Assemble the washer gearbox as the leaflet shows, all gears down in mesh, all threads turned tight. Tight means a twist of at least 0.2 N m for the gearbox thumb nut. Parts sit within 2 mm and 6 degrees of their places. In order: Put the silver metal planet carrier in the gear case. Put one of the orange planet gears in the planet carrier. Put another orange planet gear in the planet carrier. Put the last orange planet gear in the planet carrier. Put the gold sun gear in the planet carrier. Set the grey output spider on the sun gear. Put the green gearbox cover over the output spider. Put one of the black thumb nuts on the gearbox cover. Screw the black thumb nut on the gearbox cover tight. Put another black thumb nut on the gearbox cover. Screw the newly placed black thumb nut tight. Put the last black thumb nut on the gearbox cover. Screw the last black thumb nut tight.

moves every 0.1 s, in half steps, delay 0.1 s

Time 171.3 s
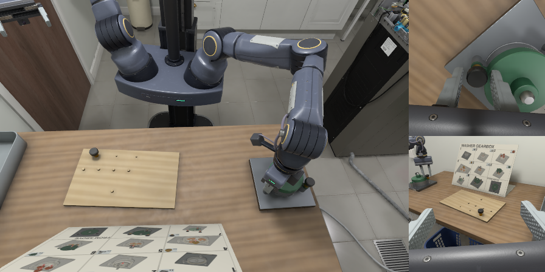C555 R372603417557512419419496442110e396567509 L555653317500600500566500575035e579601391

L497454503500500500505
L475442509500504500500
L450442513500508500500
L426466518500514500500
L406488521500516500500e482496486
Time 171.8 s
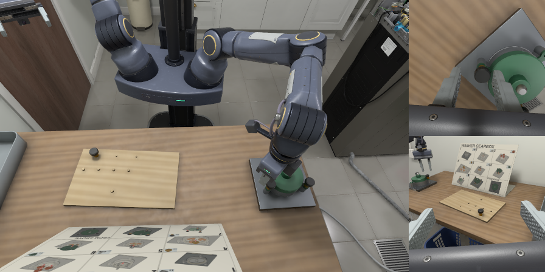C555 R372603417557512419419496442110e396567509 L548641319500600500569500572040e576595391

L398502523500518500500
L398502523500518500500
L398502523500516500500
L397502525500518500500
L401502524501518502500
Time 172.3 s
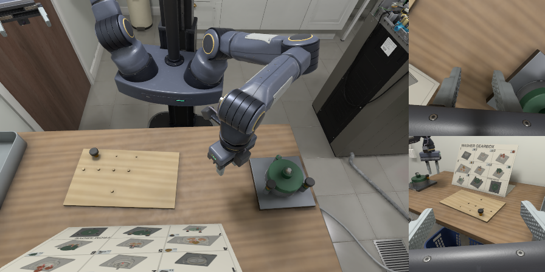C555 R372603417557512419419496442110e396567509 L520642324501600500580500559040e569594386

L397502523501518502500
L400500522500516500500
L401500524500516500500e446508467
L401502524500518500500
L400502522499518502500
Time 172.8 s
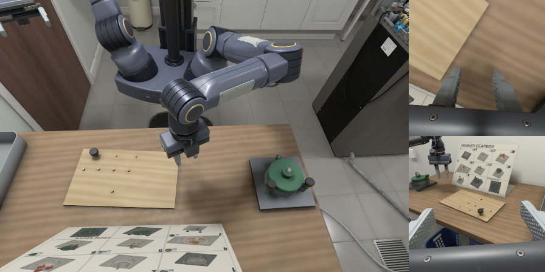C555 R372603417557512419419496442110e396567509 L492643331501600500589499545040e556594377

L398500523499518502500
L401502524500518500500
L399502525500518500500
L402500522500516500500
L402500522501516502500
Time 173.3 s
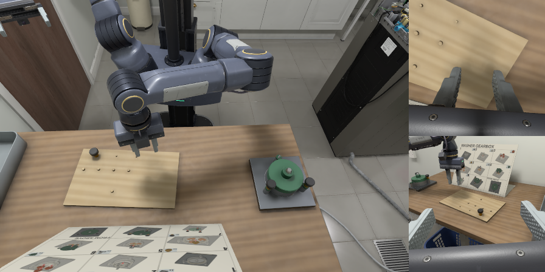C555 R372603417557512419419496442110e396567509 L464643337501600500596499529040e536596370

L397502525501518502500
L401502524498518501500
L399500525498518501500
L398502523499518502500
L406510521501518502500
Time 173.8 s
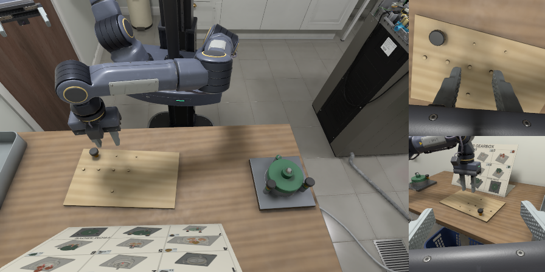C555 R372603417557512419419496442110e396567509 L436644343500600500599500513040e511597369

L424530518500522500500
L444548515498524501500
L473548507499518502500
L493538504500512500500
L502520501500506500500e500518494
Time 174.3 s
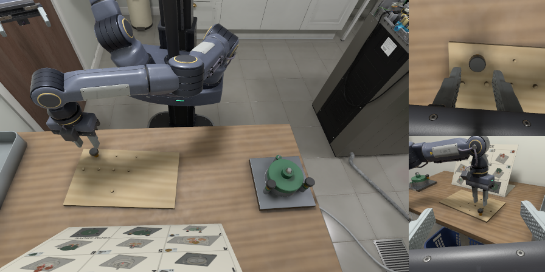C555 R372603417557512419419496442110e396567509 L420654346500600500600500495040e494603371

hold
hold
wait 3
L504498501
hold
hold
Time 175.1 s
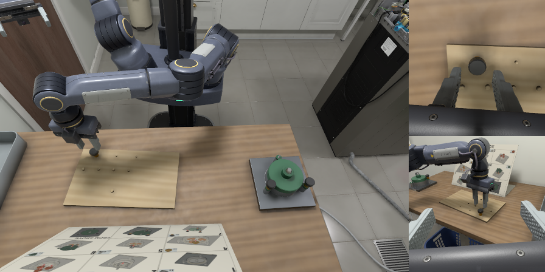C555 R372603417557512419419496442110e396567509 L420656346500600500600500493040e494606370

hold
L503516503
L503532503
L502536501
L501530502499500502460
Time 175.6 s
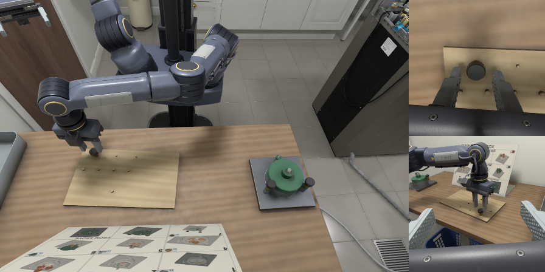C555 R372603417557512419419496442110e396567509 L420661347500600500600500493040e495607370

L501520502
L502508501
L502502501
hold
hold
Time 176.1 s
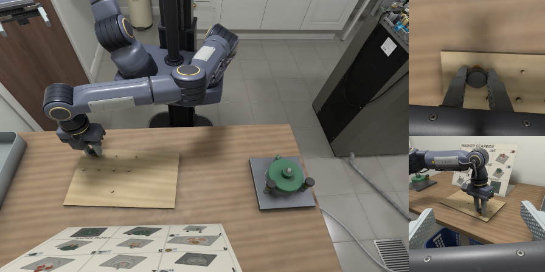C555 R372603417557512419419496442110e396567509 L420664347499600500600501493025e496609369

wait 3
L502476501
L505452503
L517428502500496500500
L535420501500488500500
L566442501500478500500
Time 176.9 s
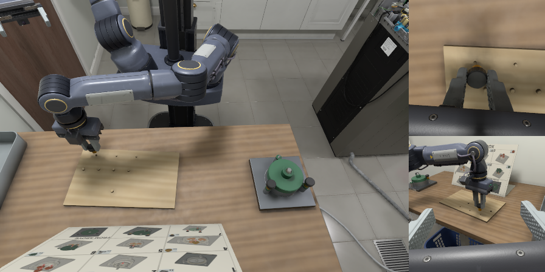C555 R372604417557512419419496442110e396567509 L422655347500600500600500495025e497605370

L595468500500468500500
L607484498502464499500
L605490499502464499500
L605492499500464500500
L606492501500464500500e598490509
